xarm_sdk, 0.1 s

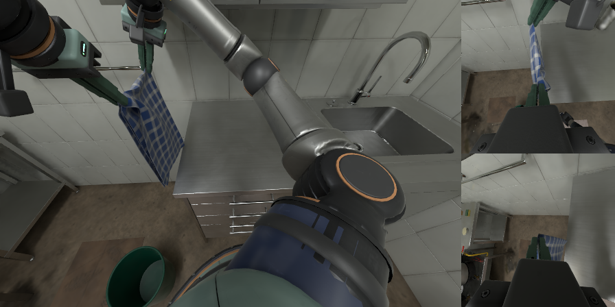R 597 -256 1235, 55 5 -83, -61 -66 -44, 4. L 459 -123 1239, 42 -39 -82, -69 -72 -1, 3. Head -48 48. Camera 93 -59 1399, 45 -50 -74, -74 -67 0
right.set_servo_cartesian([597.2, -256.0, 1235.0, -152.3, -19.5, -52.4])
right.set_gripper_position(41)
left.set_servo_cartesian([458.6, -122.8, 1239.2, -179.4, -34.6, -44.0])
left.set_gripper_position(31)
head.move(-48.1, 48.1)

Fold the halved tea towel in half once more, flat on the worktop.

right.set_servo_cartesian([597.2, -256.2, 1235.1, -152.3, -19.5, -52.5])
right.set_gripper_position(66)
left.set_servo_cartesian([458.5, -122.7, 1239.3, -179.4, -34.6, -44.0])
left.set_gripper_position(0)
